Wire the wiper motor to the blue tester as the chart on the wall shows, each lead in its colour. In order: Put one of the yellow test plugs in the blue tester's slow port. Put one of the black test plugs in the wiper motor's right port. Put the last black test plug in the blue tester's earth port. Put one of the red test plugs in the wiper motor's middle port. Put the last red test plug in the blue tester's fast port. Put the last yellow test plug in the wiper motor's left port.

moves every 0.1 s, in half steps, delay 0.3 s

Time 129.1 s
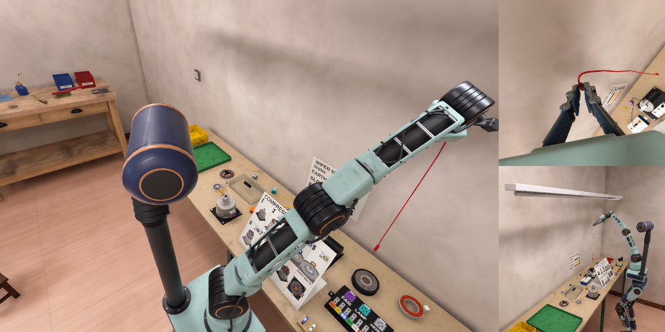C536 R642579409548559565501574432012e544594342

hold
hold
R511506495500502500500
R525512490500506500500
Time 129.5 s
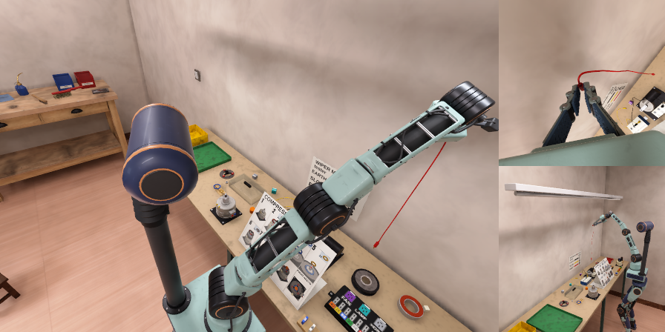C536 R642579409548559565501574432012e544594342

R539518486500508500500
R542524483497510499500
R545528484497512499500
R543530485497512499500
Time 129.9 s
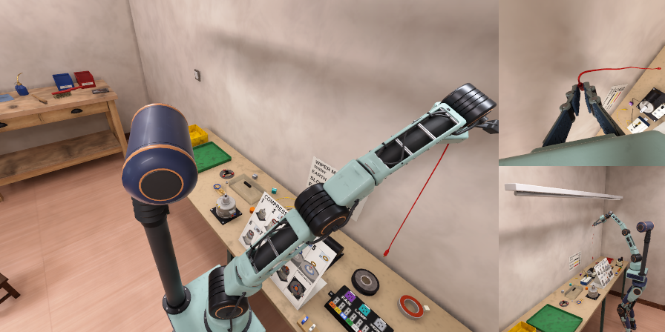C536 R645581408550559564500574432012e545594342

R540538487497512502500
R538544488495512503500
R535548491493514505500
R533554492495514506500
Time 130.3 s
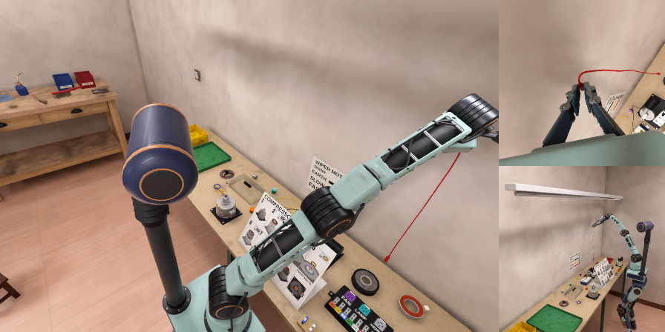C536 R654586404554560559494572431012e549598343

R532556493493514505500
R529556492493514505500
R519554496493512507500
R511556505493512507500
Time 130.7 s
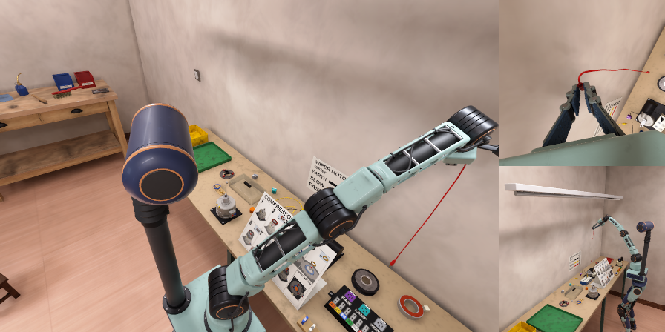C536 R662597402558564551485569430012e551600345

R496554512491512508500
R481548518491510508500
R470542523492506510500
R462540526492504510500
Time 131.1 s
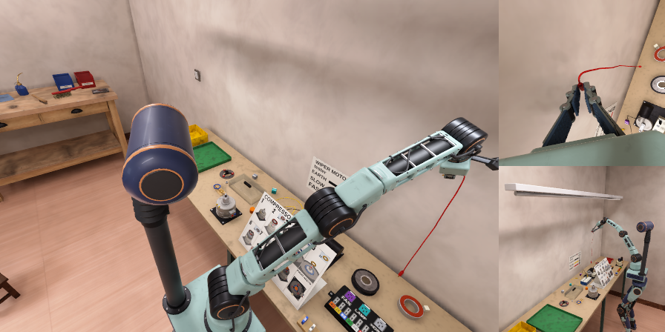C536 R667610402559569542474565428012e551600347

R453538527492504510500
R445534533493504512500
R438530537495502511500
R437528538494502509500
